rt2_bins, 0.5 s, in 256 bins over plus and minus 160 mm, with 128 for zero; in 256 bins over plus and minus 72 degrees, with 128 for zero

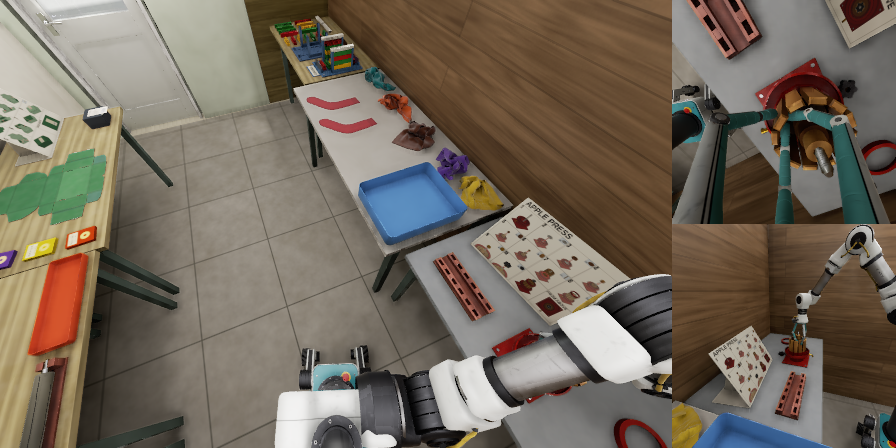R 150 -690 166, 0 0 -100, -64 -77 0, 11, tips 0 -18 199, 9 5 198, -5 5 198. Base. Camera 115 -14 1047, 52 -1 -85, -3 -100 -1

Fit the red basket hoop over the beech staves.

0 127 129 198 128 128 128 214 128 127 128 134 132 129 120 132 129 128 128 128
